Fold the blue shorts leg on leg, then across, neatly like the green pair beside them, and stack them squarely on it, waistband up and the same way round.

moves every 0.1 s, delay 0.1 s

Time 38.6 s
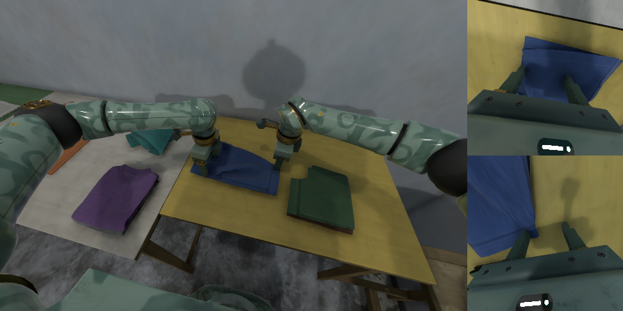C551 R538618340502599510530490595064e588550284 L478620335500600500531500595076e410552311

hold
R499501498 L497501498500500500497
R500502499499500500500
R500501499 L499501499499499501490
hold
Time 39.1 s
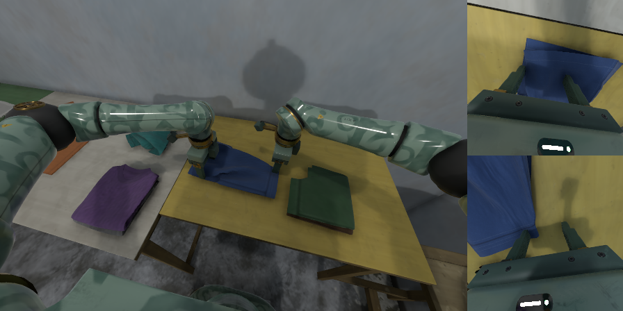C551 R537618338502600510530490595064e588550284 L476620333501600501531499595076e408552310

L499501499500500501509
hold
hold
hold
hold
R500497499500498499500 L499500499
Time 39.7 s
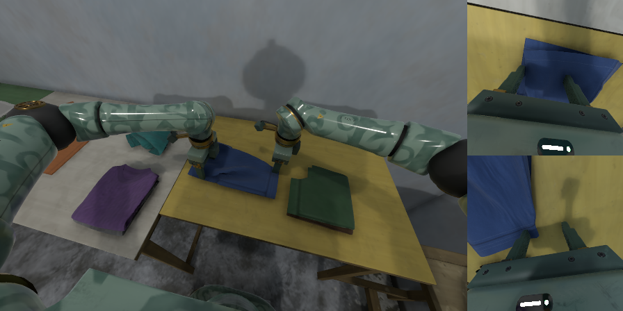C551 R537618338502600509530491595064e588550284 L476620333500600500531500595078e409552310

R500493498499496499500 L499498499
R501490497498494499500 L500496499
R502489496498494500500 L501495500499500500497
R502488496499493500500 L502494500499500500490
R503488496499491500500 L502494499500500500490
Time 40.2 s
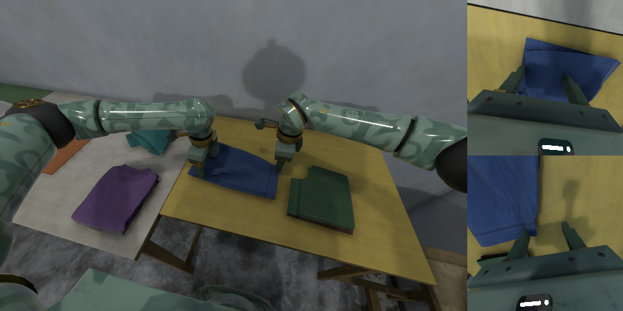C551 R537614337502600507522493597064e589547284 L476618333500600500531501595067e409551310

R505488495499490500500 L502494498501500500509
R507487494500489501500e512495495 L503494498500500500509
R510486493500487501500 L504493499
R513487493500485501497 L505493499
R516487492500484502500 L506493498
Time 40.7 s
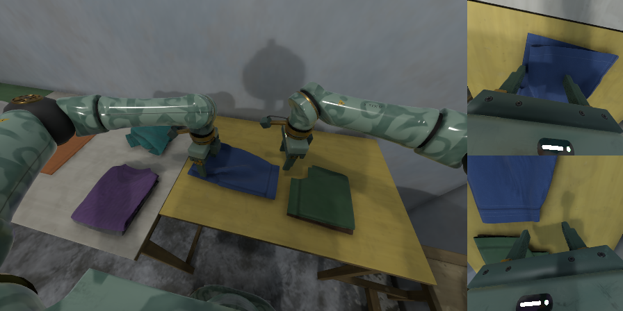C551 R541607334500600507501493600062e594543282 L478615333500600500530501595076e409549311

R519487491500483502500 L508494497
R522487490500483502500 L511494496
R523488490500482503497 L513493496500500500497
R522490490500481503500 L515493496
R521492490500481502500 L515495496
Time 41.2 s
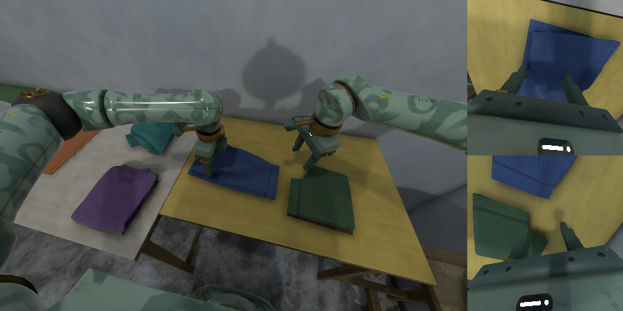C551 R552601329493600506470492595058e605538275 L484611331500600500530501595073e413547312

R520493490501482502500 L515497496
R520493490501483502497 L514498496
R519494490501483502500 L514500496
R519494490501483502500 L514502496
R519495491502483502500 L514504496
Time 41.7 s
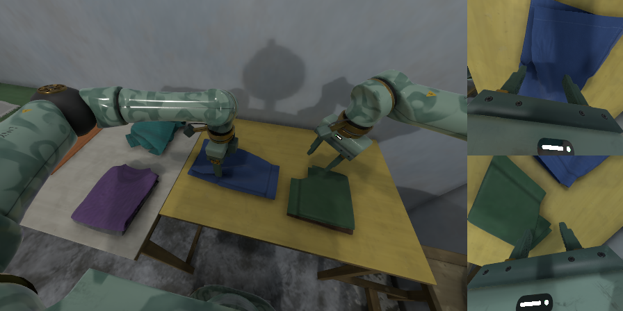C551 R562598324488599505441489580055e615536266 L491611329499600500530501595073e420547315

R518495491503484502500 L513505496
R517496491503484502500 L509505497
R517496492503485502497 L506505498
R516496492503486502500 L503505499
R515497492503486502497 L502505499
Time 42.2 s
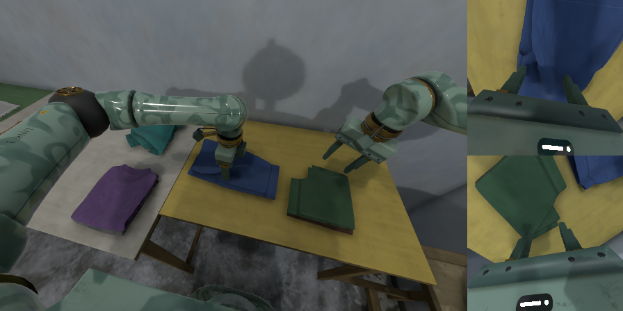C551 R572595320482598506421482559052e622535257 L497613328500600499530501595073e425548315

R515498493502487502500 L501505499
R514498493502488502500 L501505499
R513498493503489502500 L500506500
R512498494503490502500 L500506500
R510499495502491502500 L500505499
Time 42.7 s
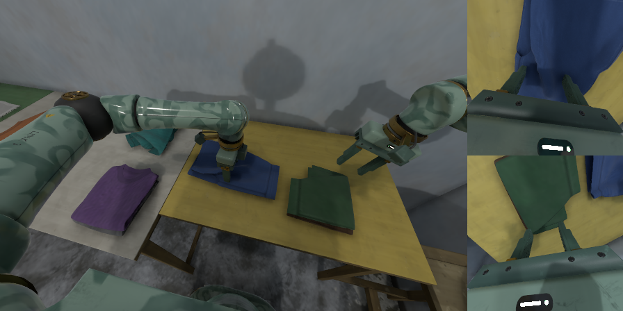C551 R580594316477597506411477538051e626535249 L497617328500600500531501595073e426550315

R508499496502492501500 L500504499
R505500497
hold
L500499500500500500497
hold
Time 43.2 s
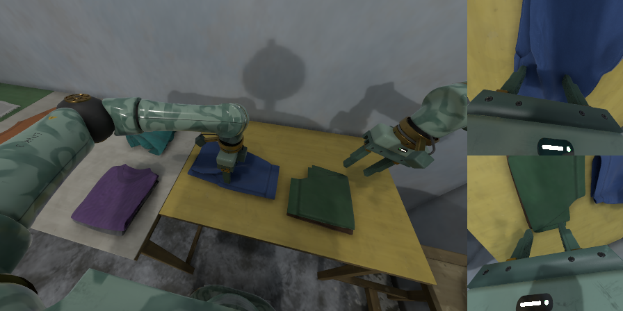C551 R583594315475597506408475530051e628535246 L497618328500600500530501595073e426552315

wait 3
L499500500
L499501500
L500502499
L500502499
L500502500
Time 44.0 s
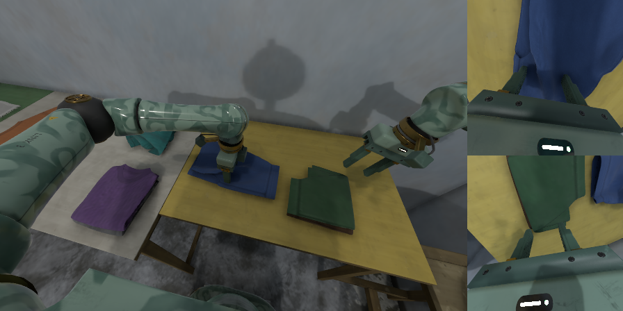C551 R583594315475597506408475530051e628535246 L497619328500600499531501595070e427552315

L500503500
hold
hold
L500501500501500500506
L500501501501500500510
L501501502
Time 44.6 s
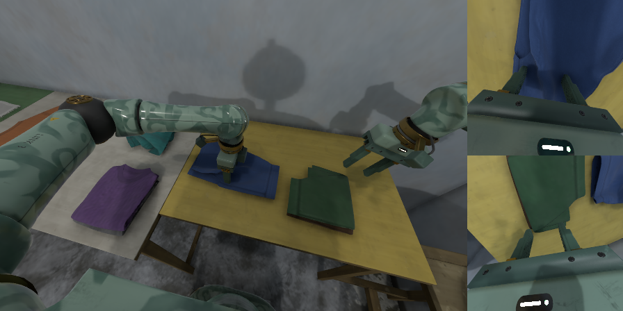C551 R583594315475597506408475530051e628535246 L497619328499600500530500595075e427552315

L501501502500500500505
L501501502
L500501502500500500504
L500501503
L501501503500500500505
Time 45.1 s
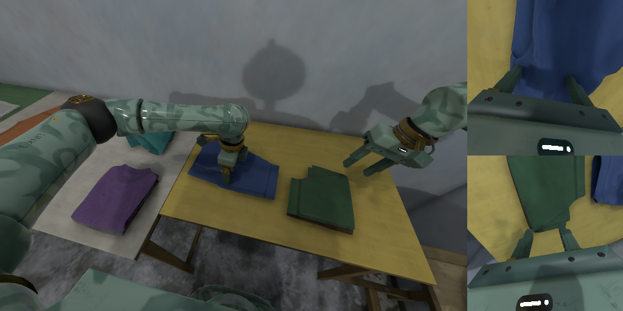C551 R583594315475597506408475530051e628535246 L498619329499600500530500595088e427552315

L501501502
L500501502
hold
hold
L500501500
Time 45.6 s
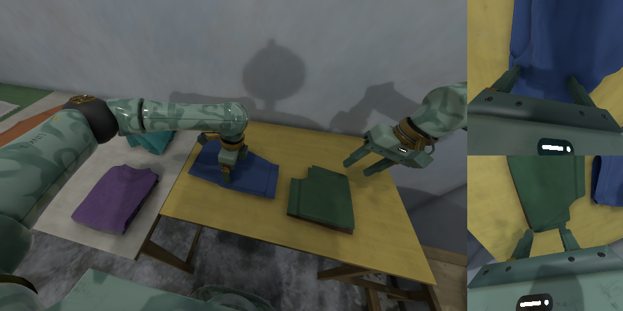C551 R583594315475597506408475530051e628535246 L498619331499600499530501595093e428552315

hold
L500500500500500500497
L500497500500498499500
L501493499501497499500
L501490499501496500500
R500499499 L501488499500496500497
L502488499500495500500
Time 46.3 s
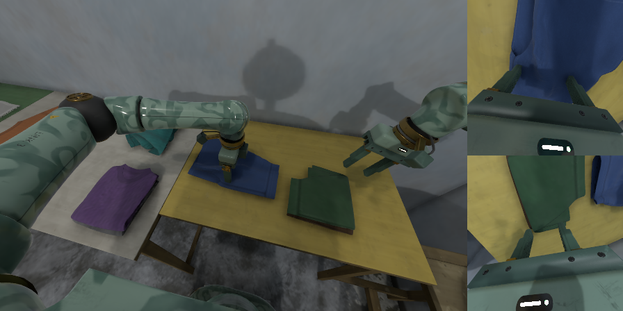C551 R583594315475597506408475530051e628535246 L498617330500600500527500596090e428551315

L502489498500493500500
L504489498500492500500
L505489498500491500496
L507489498501489500500
L509489497501487500496
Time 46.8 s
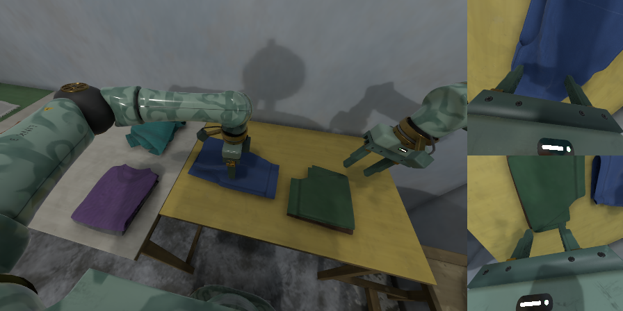C551 R583594315475597506408475530051e628535246 L500612330500600500516500599083e429546316

L511489496500485501500
L513489496500484501495
L515490496500483501500
L516490496501482501495
L517492495501481501500
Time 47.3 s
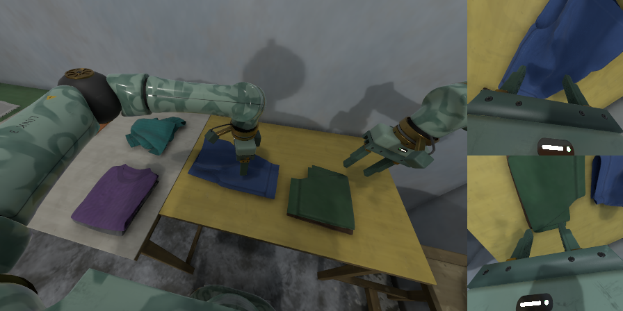C551 R583594315475597506408475530051e628535246 L506606328498600501487499599074e435540317

L517494495501481501496
L516495496500481500500
L514497496500482500497
L513499496501482501500
L513500496501483501496
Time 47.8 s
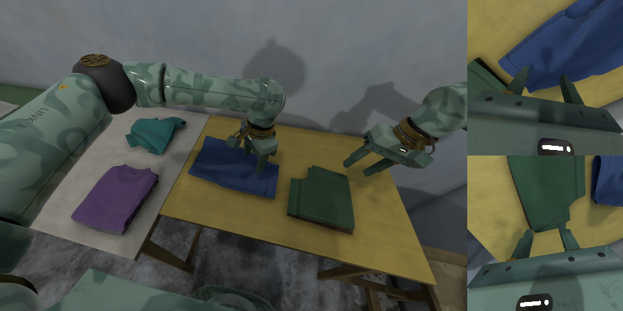C551 R583594315475597506408475530051e628535246 L515603326497600501453498588062e445535317

L513501496501483501500
L512501496501484500497
L511501497501484500500
L511503497501484501497
L511504497502485501500
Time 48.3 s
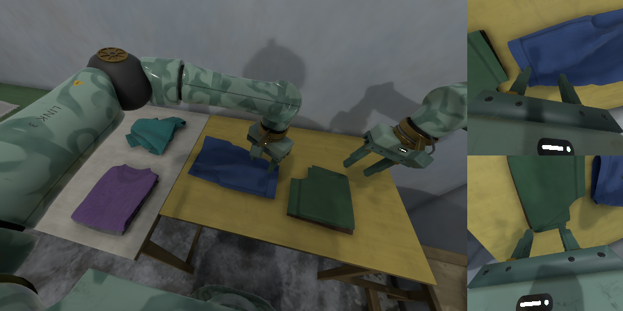C551 R583594315475597506408475530051e628535246 L521603324495600501429495570055e453533316

L510504497502486501497
L509504497501487500500
L509505497501487500500
L508506497501488500500
L508506498501489501497
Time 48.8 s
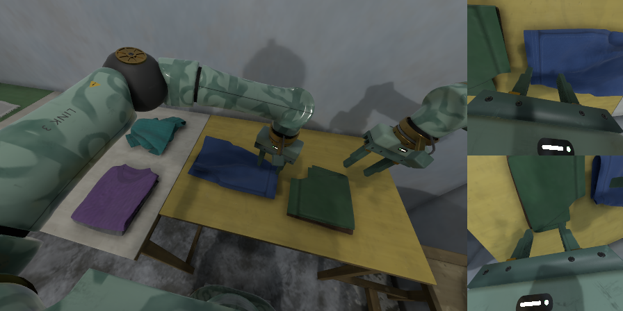C551 R583594315475597506408475530051e628535246 L526606323493600502414493551049e461532314

L507505498501490500500
L506505498501491500500
L505506498501491500500
L505505498501493501500
L503503499501496500500
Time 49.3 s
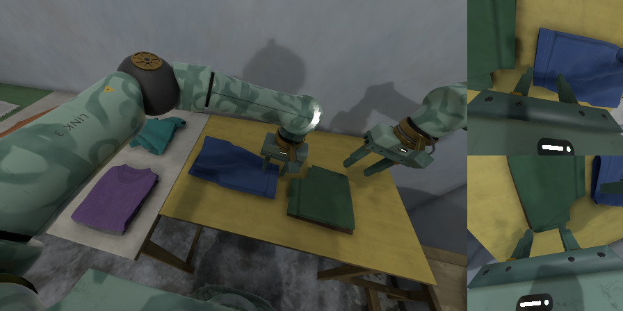C551 R583594315475597506408475530051e628535246 L530609322492600502406491532046e466533313

hold
hold
L499499499500500500500
hold
L500501497
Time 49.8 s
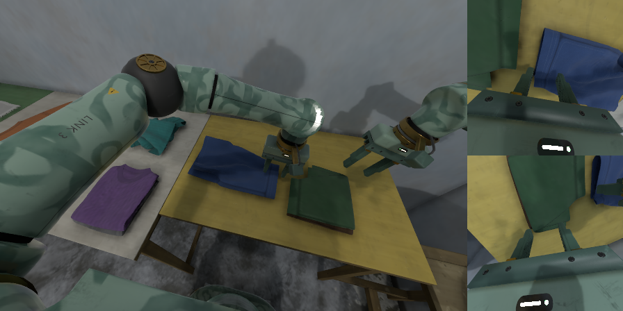C551 R583594315475597506408475530051e628535246 L531610322491600502404491528046e467534312

L500503495
L500504492
L500504491
L500505492
L500506493
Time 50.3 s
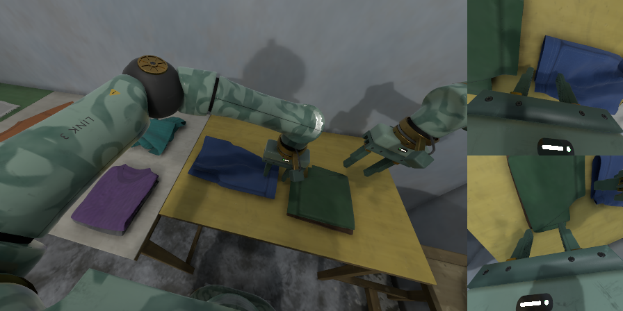C551 R583594315475597506408475530051e628535246 L531612319491600502404491528046e467534312

L500507493
L500507494
L500506495
L499505494
L498503493
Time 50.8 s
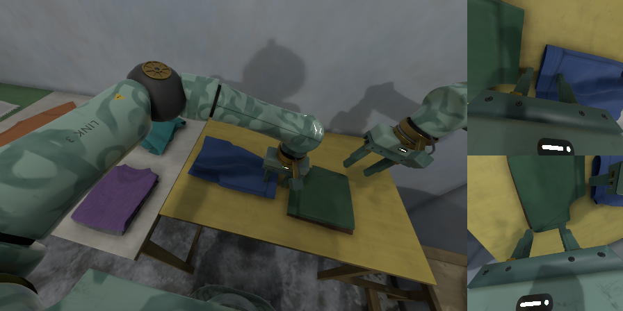C551 R583594315475597506408475530051e628535246 L531616316491600502404491528046e467536312

L497501492
L497499491
L497499490
L498499491
L498499494
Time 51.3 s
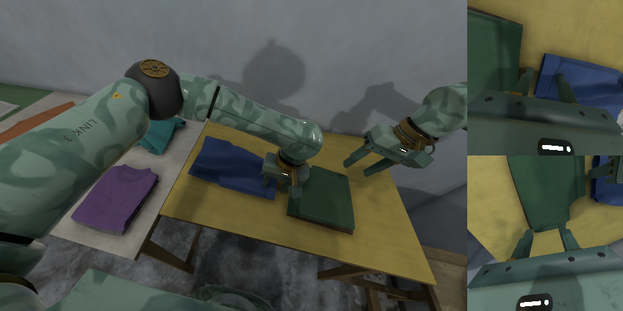C551 R583594315475597506408475530051e628535246 L530616311491600502404491528046e467535312

L498498497
L499496499
L500493500
L500492500
L500492500
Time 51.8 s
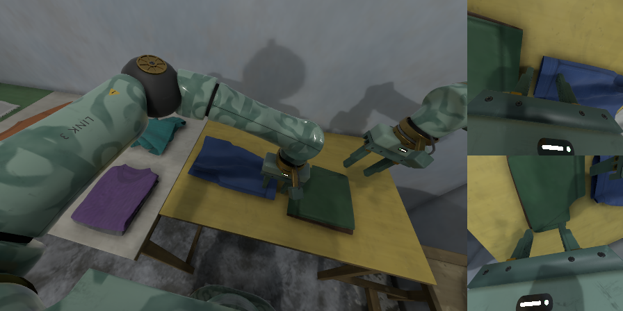C551 R583594315475597506408475530051e628535246 L530614310491600502404491528046e466534313

L500493501
L500495501
hold
hold
hold
L499500503
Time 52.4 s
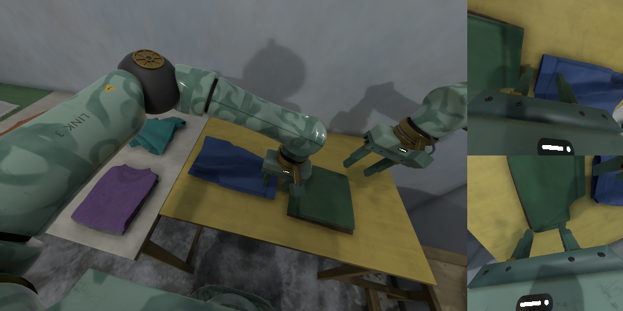C551 R583594315475597506408475530051e628535246 L530612311491600502404491528046e466532313

L499500506
L500500509
L500500510
L500501511
L500502510
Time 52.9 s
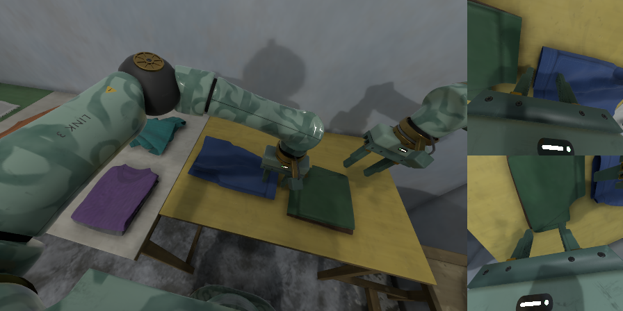C551 R583594315475597506408475530051e628535246 L530612315491600502405491528046e466533313

L501503509
L502504508
L501506506
L501509504
L501510503
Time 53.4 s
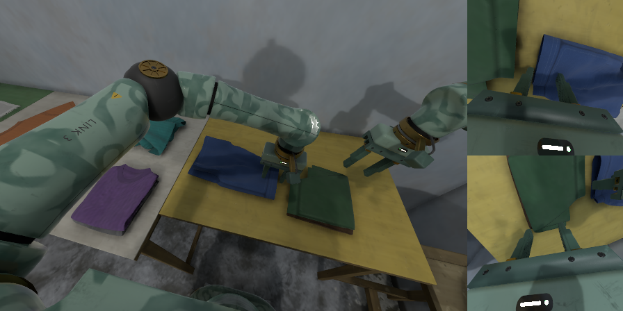C551 R583594315475597506408475530051e628535246 L530615319491600502404491528046e466536313

L501508502
L500504501
hold
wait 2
L500500499
L500502499
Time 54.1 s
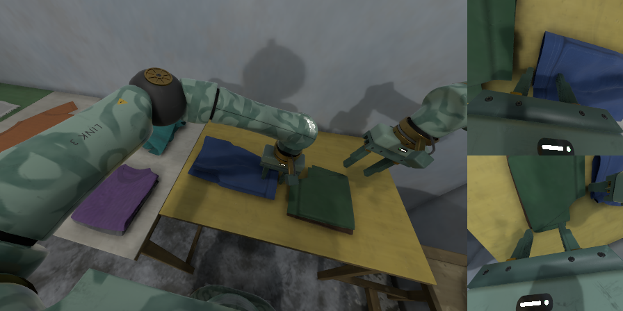C551 R583594315475597506408475530051e628535246 L531618320491600502404491528046e467538312

L499503499
L499503500
L499502500
L500503500
hold
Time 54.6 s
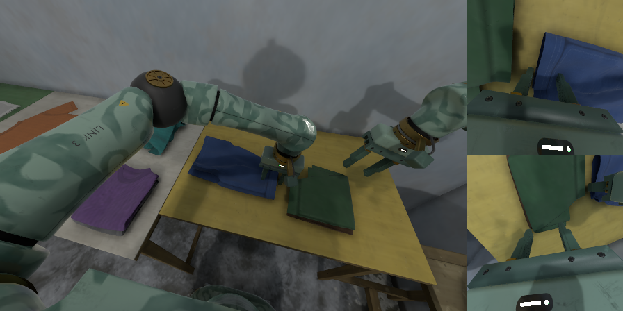C551 R583594315475597506408475530051e628535246 L530619320491600502404491528046e467539312

L499502500
hold
L499503500
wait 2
L499503500500500501496
L498502500499500501500
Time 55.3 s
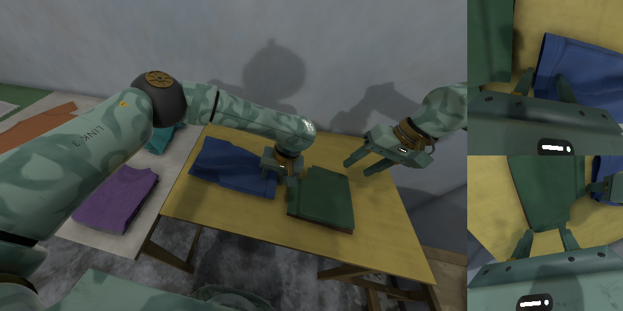C551 R583594315475597506408475530051e628535246 L530620320492600502404491528045e467540312

L497502501499500501495
L496502501
L496502501500500500496
L496502501501500501500
L497502500501500501495
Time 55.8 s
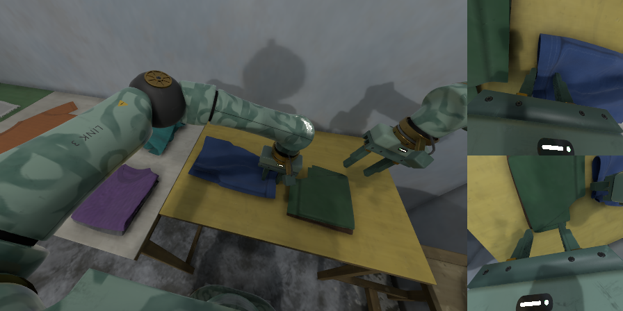C551 R583594315475597506408475530051e628535246 L529620321491600502405491529034e466540313

L497502500500500501500
L497502500500500501496
L497502501500499502500
L497503500500499502496
L497502500500500502500
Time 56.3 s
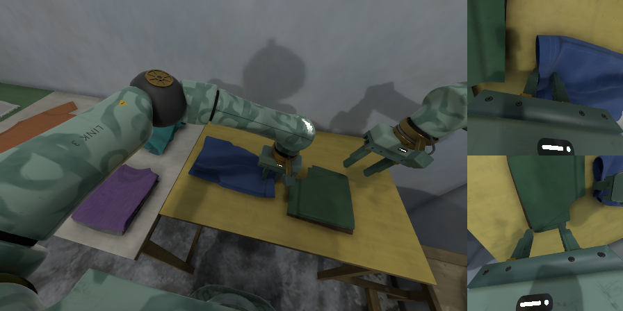C551 R583594315475597506408475530051e628535246 L528620321488599502405488528022e467539312

L497502500500501502495
L496502501
L497503500500500501496
L497502500
L497502500500500501493
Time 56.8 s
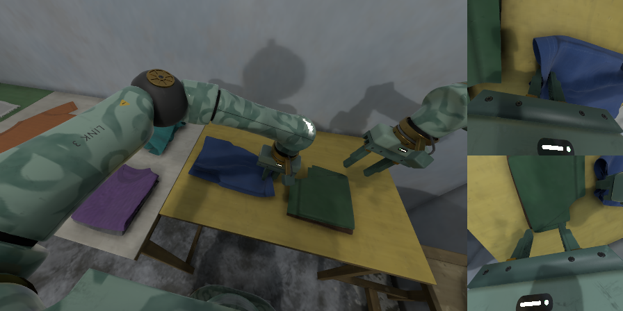C551 R583594315475597506408475530051e628535246 L527620321485599503405485528015e467539312

L496502501500500501493
L496503501500500501495
L497502500500500500495
hold
hold
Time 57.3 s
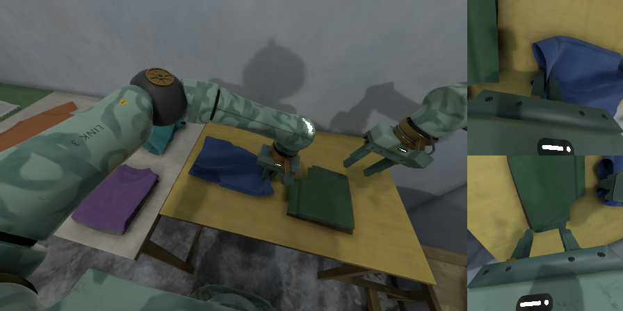C551 R583594315475597506408475530051e628535246 L526619322484599503405484528007e467538312

hold
L498496500
L497489501500499501500
L497485501
L497482500501500501500
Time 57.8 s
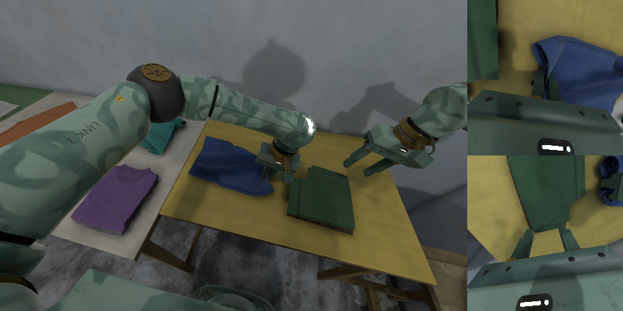C551 R583594315475597506408475530051e628535246 L525616322484599503405484528006e467537312

L497481500
L496480501
L494481501
L493481501
L492481501499500499500
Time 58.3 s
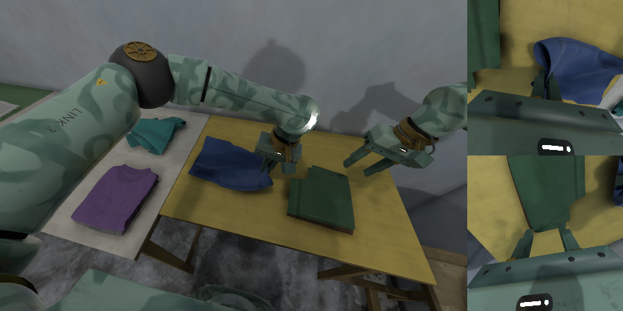C551 R583594315475597506408475530051e628535246 L523607322483599504405483528006e464530313

L491480502499500497500
L488480503499500496500
L486482503499500496500
L486483503499500496500
L486484503499500496500
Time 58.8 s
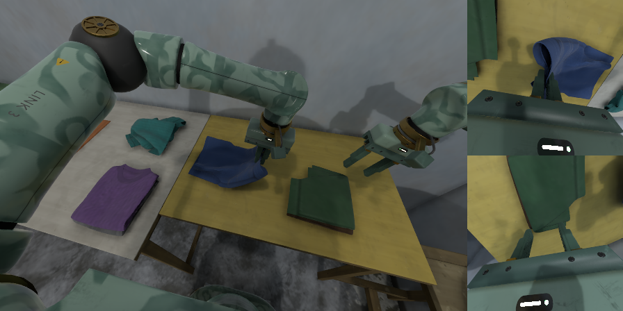C551 R583594315475597506408475530051e628535246 L518597324489599503405489528006e455524315

L484484504499500496500
R499499500 L483485505499500495500
R495499501 L483486505498500494500
R491500502 L482487504498500494500
R488500502 L480489505499500494500
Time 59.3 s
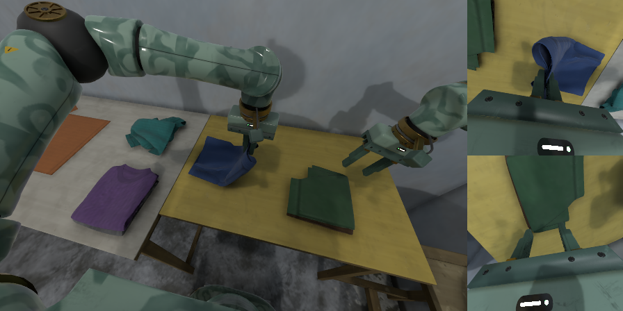C551 R582594315475597506408475530051e628535246 L509589327499600500404499528006e440520316

R487500502 L480491505499500494500
R485499503 L480493505498500494500
R484500504500499500500 L479494505498500493500
R483500504 L478495506498500493500
R481500504 L478496506498500493500
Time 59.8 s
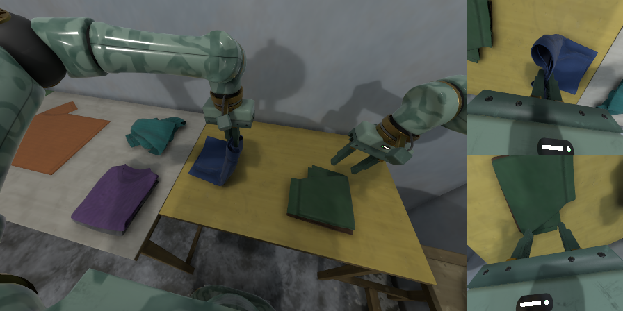C551 R574595317475597506408475529051e625535251 L498585330511599498405511528006e423521314

R480500504 L479497505498500493500
R479500505 L479498505498500493500
R479500505 L480500506498500493500
R478500505 L480502505498500493500
R477500505 L481504505499500492500
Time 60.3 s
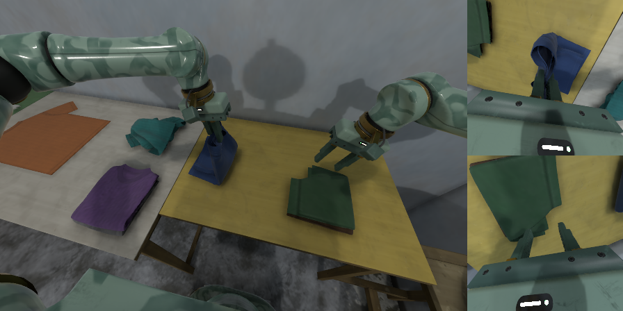C551 R563595320475597506408475529051e621536258 L487585333524597494407524527006e408526310

R477499506500500500503 L481505505499500492500
R477499506 L482506505498500492500
R476500506 L483506504498500493500
R476500506 L483508504498500493500
R476500506 L484509504499500493500
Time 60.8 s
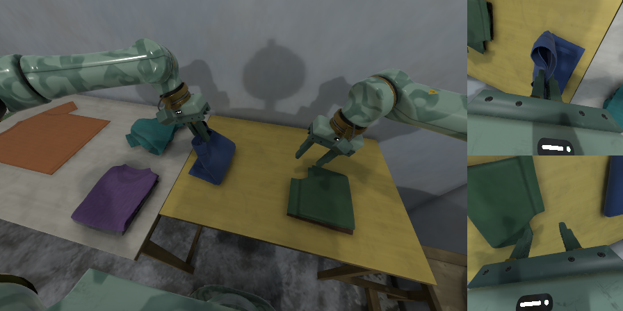C551 R551595323475597505408475529054e615536266 L478588336537593492411538527006e395533304

R476500506 L485510504499500493500
R477500505 L486512504499500494500
R477500505500499500500 L487512503499500494500
R478500505 L488513503499500495500
R478500505 L488513503499500495500
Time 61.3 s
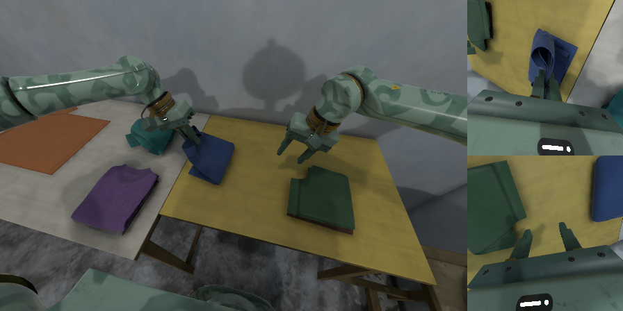C551 R538595327475597505407475528054e606536274 L470594338547587490416548526006e388539299

R479500505 L489514503499500496500
R481500505501500500500 L490514503499500496500
R482500505 L491515502499500497500
R482499504 L492515502499499497500
R483499504 L492514502
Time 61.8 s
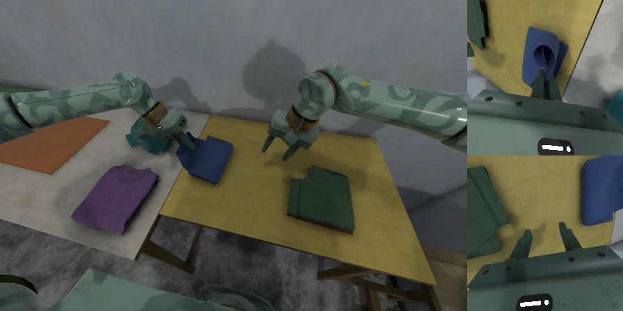C551 R527595330475597506407475528054e598537280 L464602340553584488420554525006e385544295

R485500504 L492514502500500498500
R486500503 L494513501
R488500502 L494513501500500499500
R490499502 L494512501500500499500
R494499501
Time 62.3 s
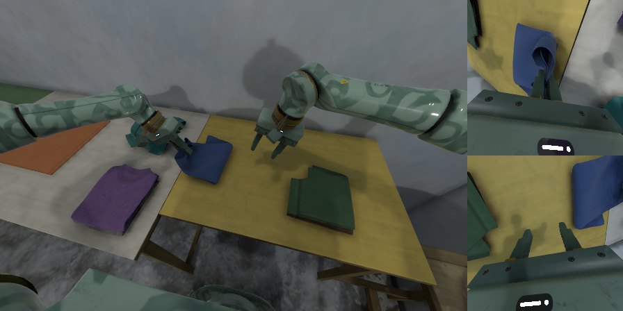C551 R520596331475597506407475528054e592537283 L461610341555582487421557524006e384547294

L499502500
hold
hold
R490501502500500499500
R480503504500500498497
